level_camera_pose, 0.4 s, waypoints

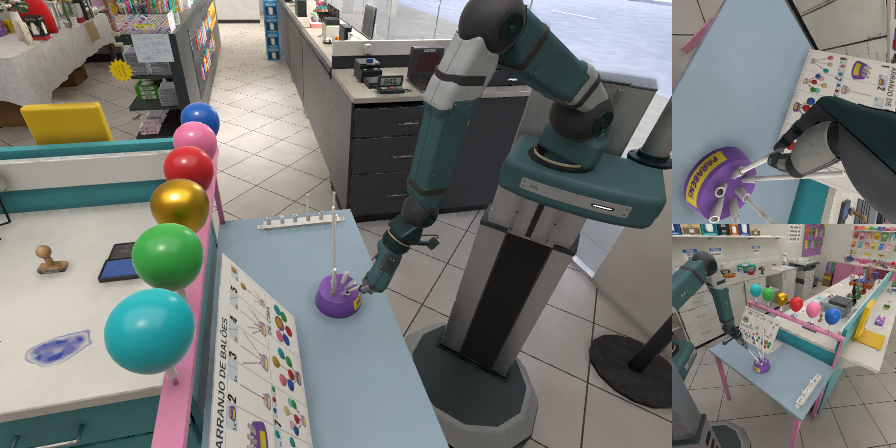R 88 649 620, -37 82 44, -35 31 -88, 0, tips 16 36 124, 16 55 126, 6 44 68. Base. Camera 673, 2 60 80, 100 -3 0
R522662405463582544465531412000t500500500i500500500m500500500 B500500500

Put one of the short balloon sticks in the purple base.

R522663406462582542461527412000t501505498i501495499m500500501
